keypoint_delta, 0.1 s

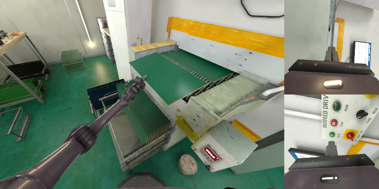R 714 -20 291, 71 -7 70, 22 97 -13, 0. L 29 433 643, 54 -13 83, -13 -99 -7, 1. Base. Head -2 44. Camera 1321, 0 70 71, 100 0 0

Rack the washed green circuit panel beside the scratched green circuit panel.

R460509521472471520493527509 L499501499493477497496467498 B500500500
